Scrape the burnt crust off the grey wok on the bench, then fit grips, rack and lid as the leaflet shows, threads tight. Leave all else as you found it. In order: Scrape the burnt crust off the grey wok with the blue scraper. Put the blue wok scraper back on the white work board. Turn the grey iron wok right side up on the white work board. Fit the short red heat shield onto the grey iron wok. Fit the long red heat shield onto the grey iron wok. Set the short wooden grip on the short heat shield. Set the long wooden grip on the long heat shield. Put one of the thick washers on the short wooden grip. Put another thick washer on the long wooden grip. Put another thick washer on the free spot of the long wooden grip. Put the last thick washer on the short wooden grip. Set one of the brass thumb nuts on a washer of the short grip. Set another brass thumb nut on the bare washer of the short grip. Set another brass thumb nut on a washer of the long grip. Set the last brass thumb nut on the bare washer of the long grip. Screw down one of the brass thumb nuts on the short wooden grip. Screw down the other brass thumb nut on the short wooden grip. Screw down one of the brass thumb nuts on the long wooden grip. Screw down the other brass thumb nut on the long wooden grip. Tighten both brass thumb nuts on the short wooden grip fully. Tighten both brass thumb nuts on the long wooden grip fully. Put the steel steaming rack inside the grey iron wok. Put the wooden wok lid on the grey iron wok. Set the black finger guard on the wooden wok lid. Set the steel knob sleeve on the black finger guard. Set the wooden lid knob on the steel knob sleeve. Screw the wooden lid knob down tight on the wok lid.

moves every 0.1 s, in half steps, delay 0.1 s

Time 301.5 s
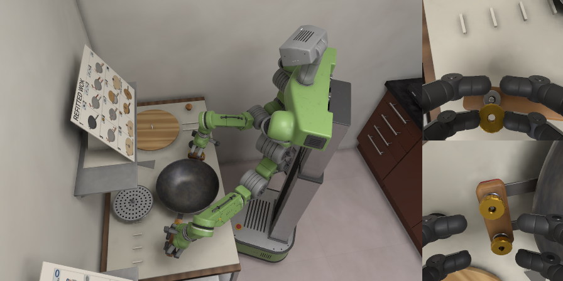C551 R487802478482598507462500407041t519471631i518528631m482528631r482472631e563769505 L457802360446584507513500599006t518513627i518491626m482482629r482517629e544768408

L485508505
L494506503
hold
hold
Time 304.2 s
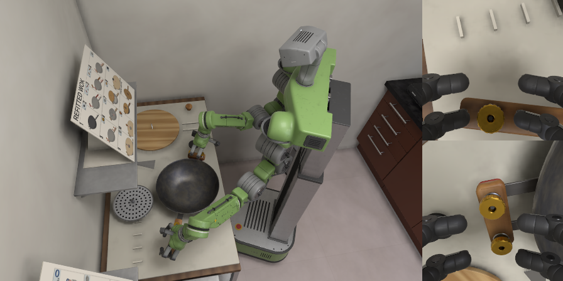C551 R487802478482598507462500407041t519471631i518528631m482528631r482472631e563769505 L454806361446584507513500599042t518529631i518472630m482471631r482529630e543771408

Lt500499499
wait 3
L503494500
L503490500
L503482500
L501474501
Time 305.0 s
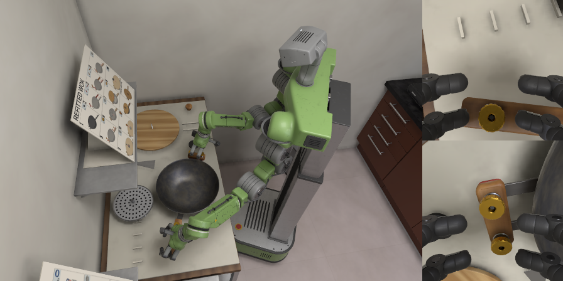C551 R487802478482598507462500407041t519471631i518528631m482528631r482472631e563769505 L454805360446584507512500599041t518528630i518471630m482471631r482529630e543770408

L501472501
L503474503
L503484503r500499500
hold
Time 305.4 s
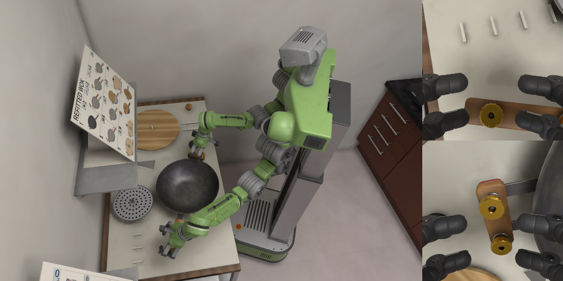C551 R487802478482598507462500407041t519471631i518528631m482528631r482472631e563769505 L454800361446584507512500599041t518528630i518471630m482471631r482529630e542768407

hold
L503498500
hold
L503498500
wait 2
Rt500499501i500501501m500501501r500499501
Rt500492508i500509508m500509508r500491508
Rt500478515i500525516m500525516r500475516
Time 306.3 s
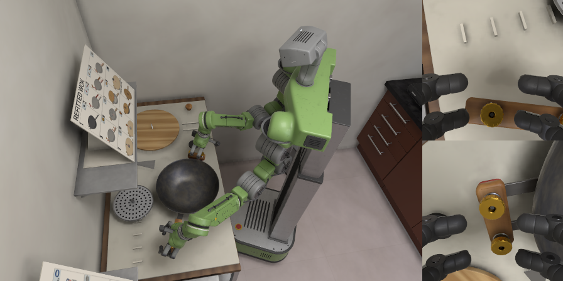C551 R487802478482598507462500407041t519471631i518528631m482529631r482472631e563769505 L454800360446584507513500599041t518528630i518471630m482471631r482528630e542768407

Rt500468514i500536514m500536514r500463514
Rt500469507i500530507m500530507r500470507
Rt500479501i500520500m500520500r500480500
Rt500488498r500491499
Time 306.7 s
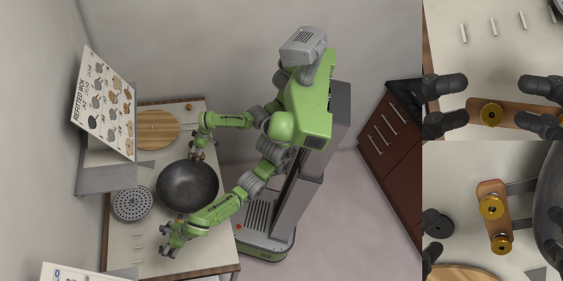C551 R487802478482598507462500407117t519434648i518567647m482568647r482433647e563769505 L454800360446584507513500599041t518528630i518471630m482471631r482528630e542768407

hold
Ri500502500
Rm500501500 Lt500501501i500500501r500501501
Lt500506507i500494507m500494507r500507507
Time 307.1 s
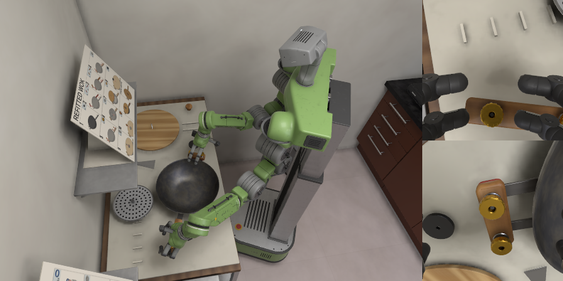C551 R487802478482598507462500407126t519426646i518574646m482573646r482426646e563769505 L454800360446584507513500599041t518528630i518471630m482471631r482528630e542768407

Lt500520515i500479515m500479515r500521515
Lt500535515i500469515m500469515r500530515
Lt500535508i500468509m500468509r500532509
Lt500522501i500479502m500479502
